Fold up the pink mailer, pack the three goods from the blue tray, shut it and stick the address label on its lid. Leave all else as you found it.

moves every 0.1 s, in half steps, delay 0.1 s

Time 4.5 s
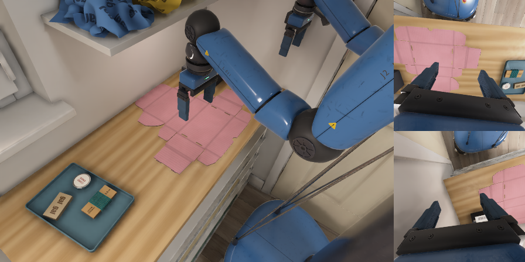C547 R590613463500600500434500425094e634580401 L505620385500600500434500425094e556579326

hold
R500504500 L500504500
R500516500e500516500 L500516500e500516500
R500530500e500534500 L500530500e500534500
R500542500e500542500 L500542500e500542500
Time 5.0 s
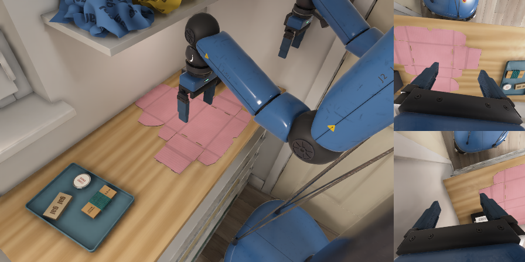C547 R590616463500600500434500425094e634582401 L505622385500600500434500425094e556580326

R500550500e503542497 L500550500e501542499
R500550500e503542497 L500550500e501542499
R500542500e500542500 L500542500e500542500
R500538500e500542500 L500538500e500542500
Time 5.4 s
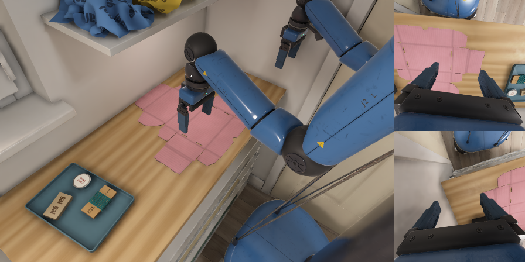C547 R590628463500600500434500425094e634593401 L505634385500600500434500425094e557592326

R500538500e500540500 L500538500e500540500
R500538500e500540500 L500538500e500540500
R500540500e500540500 L500540500e500540500
R500534500e499540501 L500536500e500540500
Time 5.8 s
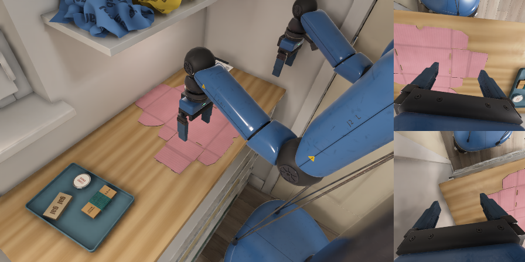C547 R590637463500600500434500425094e634602401 L505643385500600500434500425094e557601326

R500522500e497536503 L501524499e499536501
R500508500e497520503 Le499520501
hold
hold
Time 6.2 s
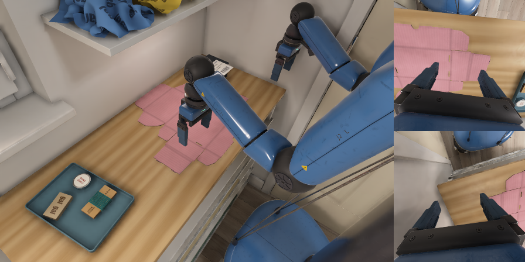C547 R590640464500600500434500425094e634607402 L505646385500600500434500425094e556606326

R501502499
hold
B500501498
B501509488
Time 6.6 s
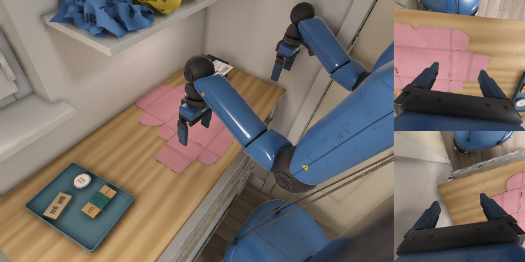C547 R590640463500600500434500425094e634607401 L505646385500600500434500425094e556606326

B502519475
B502524469
B501518478
hold
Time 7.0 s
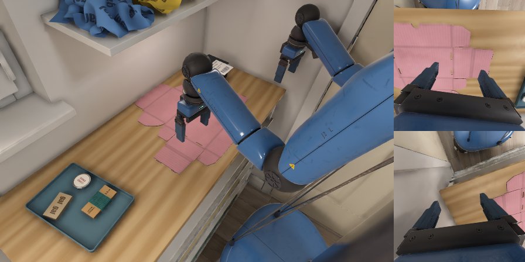C547 R594640460500600500429500430094e633607396 L503646388500600500429500430094e551606326

hold
hold
hold
hold
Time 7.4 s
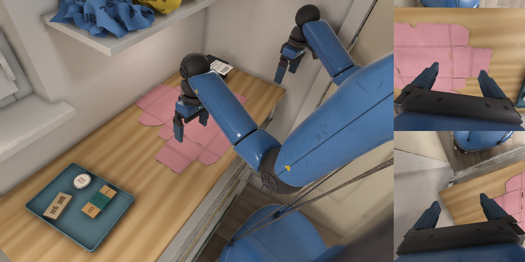C547 R594640460500600500428500430094e633607395 L503646388500600500429500430094e550606325

hold
hold
hold
hold
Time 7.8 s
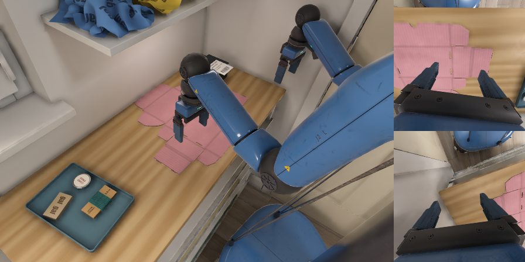C547 R593640459500600501429500430094e633607394 L502646387500600500429500430094e549606325

hold
R445502498504494501460 L457520514500492511460
R385504492511490502460 L409540525501484523460
R361504489514488502460 L394548527501482525460
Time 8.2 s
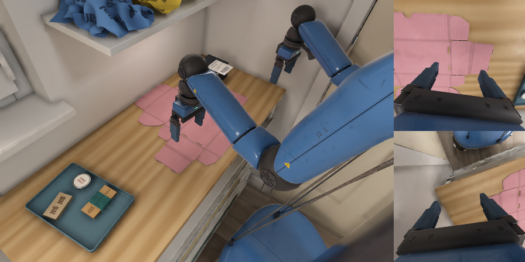C547 R582641459499600504431502427089e629607397 L493650390492600500433494426094e547605328

R359504490514488502460 L398552525500482524500
R364504491513488504460 L424558520501486520500
R367504491513488504460 L454558512502492513460
R368506492513488504460 L480536504500496506460
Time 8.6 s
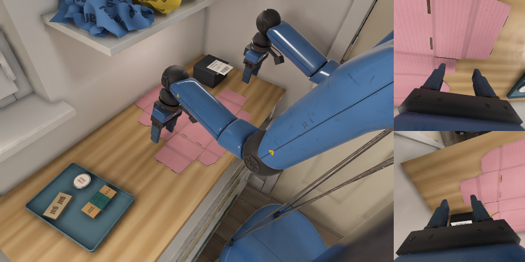C547 R551642457497599514438509422037e615603402 L476663395479598498442486419050e540602334

R372516497512490505463 L496510499500500503460
R391548511510492504500 L499500499501500501464
R415580527
R446596532501498501500
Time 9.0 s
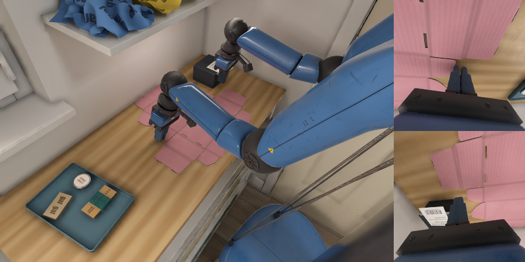C547 R527652459495598521443514419000e600596407 L475665394478597499443486419000e540602335

R473592527 L501502501
R492566514 L503510500
R502534504 L501516499
R503512500 L501512499
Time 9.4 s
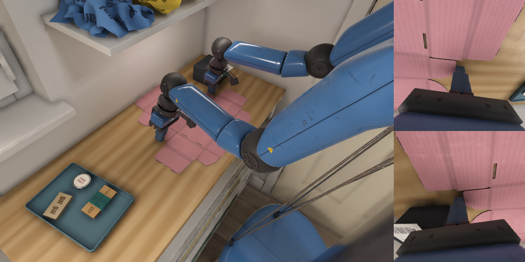C547 R523666463494598521443514419000e594592411 L475666395478597499443486419000e540602335

R503510500
hold
hold
R498506493 L506504505
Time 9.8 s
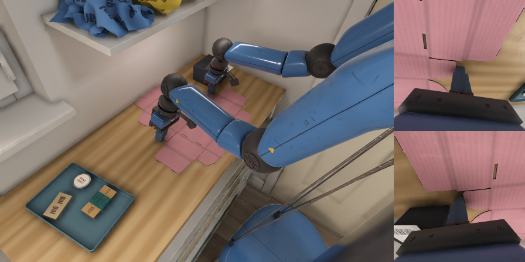C547 R523666463493598521443514419000e594592411 L475666395477597499443486419000e540602335

R497504489 L509502511
R495504490 L509502511
R497502492 L506500508
R497498492 L506496508
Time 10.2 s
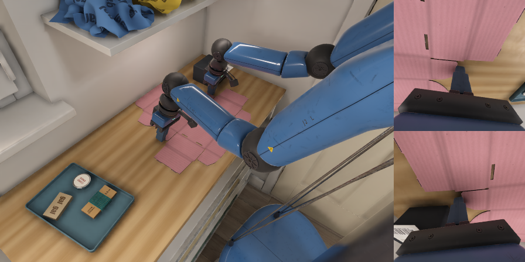C547 R523666462494597522443515419000e594592410 L476666395477597498443485419000e540602335

R497490494 L506488508
R495480493497500503500 L506478508
R494472489496500504500 L507472510506502497500
R489468482492498506500 L513466518510502493500
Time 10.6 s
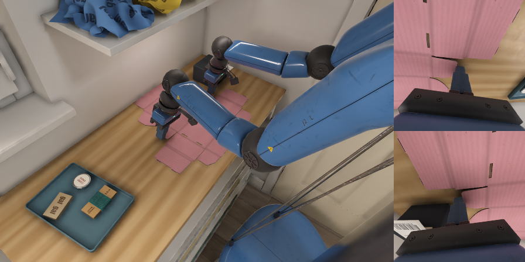C547 R523663462494597522442514419000e595593410 L476663396477597498443485419000e540602335

R488472481489498506500 L512470519511500491500
R501502499496500502500 L501498501503500497500
R515532519504500496500 L487530482493500505500
R512538517504500496500 L488536486
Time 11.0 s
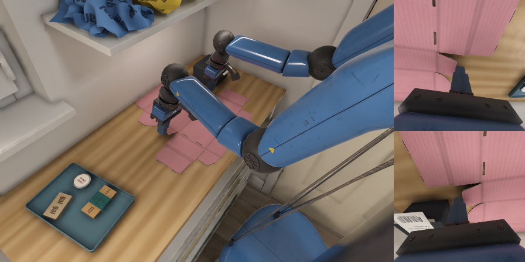C547 R523662462493598520443512419000e595593410 L476662396478598499443487419000e540602335

R503526503 L497526497499500501500
R498510493 L504510504
R495496490 L509496508503500500500
R491482486496500504500 L512482514506500497500
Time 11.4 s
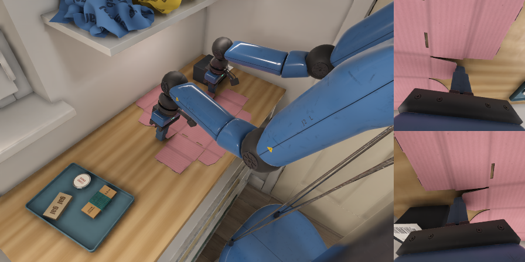C547 R523665462494598521443513419000e595593410 L476665396478597498443486419000e540602335

R488474481490500507500 L515474519510500493500
R483472474486500509500 L519470526514500491500
R479474470483500512500 L522474532517500488500
R476482464479500514500 L527482536519500485500
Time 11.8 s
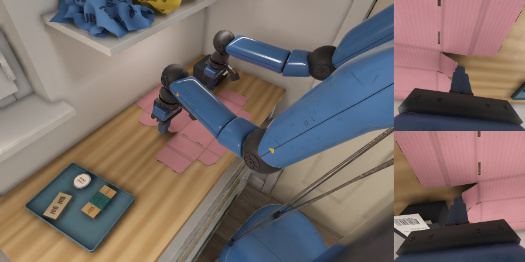C547 R521659458488598514442505419000e596593410 L479658399482598506443494418000e540602335

R474490463477500516500 L527490539523500484500
R475494466475500518500 L523494537525500482500
R479500467475500518500 L522500532525500482500
R480506468475500518500 L524506530525500482500
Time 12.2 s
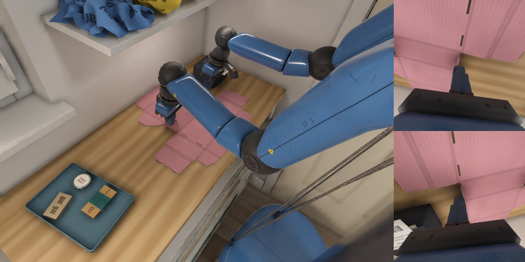C547 R515657451476597497443484420000e597594410 L484657407495597522443515419000e540602334

R480514471477500516500 L522512529526500483500
R482518475478500515500 L518518525523500484500
R484520479481500515500 L515522519519500485500
R488522483488500510500 L511522515512500492500
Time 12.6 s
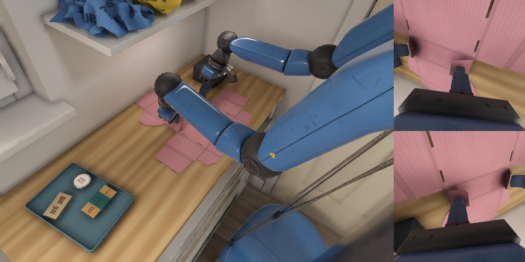C547 R511661444464591479447461425000e597593413 L489660414508591541447539425000e540602332

R492522488 L509522511
R497512492 L506514505
hold
hold
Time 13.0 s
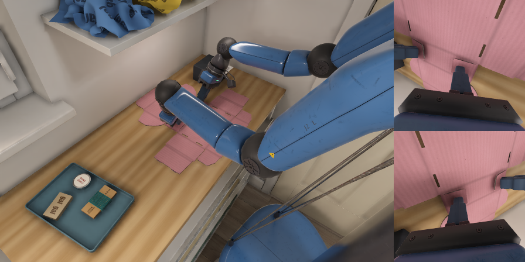C547 R509664442462590477447459426000e597593413 L490664415509590543447540425000e540602332

hold
hold
R509478508505500494500 L498476493493502505500
R519454518514502488500 L494454483486502509500
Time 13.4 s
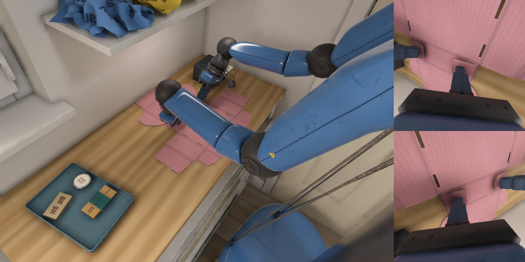C547 R510662443464591479447461425000e597593412 L490662414508591541446538425000e540602332

R528454531523502484500 L482454470477502516500
R540470539530500479500 L474468451470500521500
R568492533526500481500 L490490425474500519500
R598512515519500485500 L517512402481500515500
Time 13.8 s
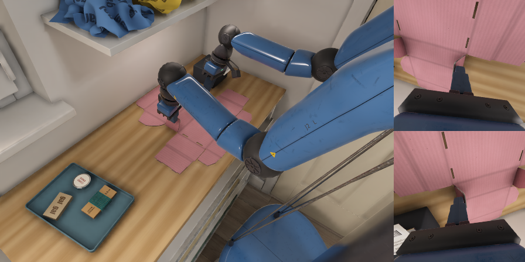C547 R517655450475597495443481420000e599595410 L486654406496597525442518420000e541602333

R617520483518500487500 L551520395482500513500
R623518456522500485500 L579518396478500515500
R624518446523500484500 L589516400477500516500
R618522449521500484500 L584520406477500516500
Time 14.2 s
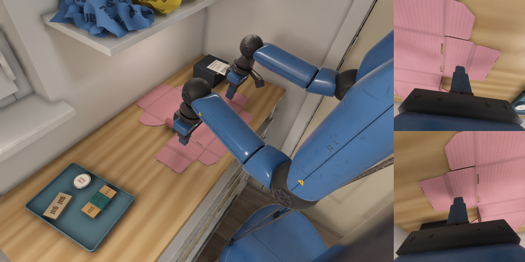C547 R547659443487598513441503419000e622606395 L501659381484598508441497419000e559608313

R586536463517500488500 L561534431483500512500
R547546478510500493500 L534544460490500505500
R519532491 L513532482496500502500
R504512498500500497500 L503514497
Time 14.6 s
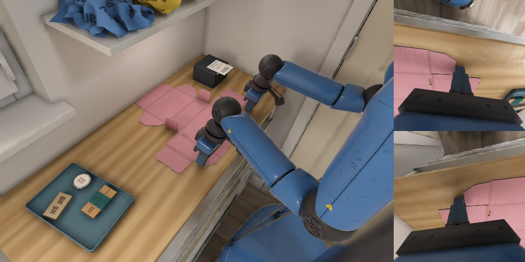C547 R560666437493598521442513420000e633608388 L511666370478597499442486420000e566608303

hold
hold
R494504497 L505502510
R491504492 L509502517
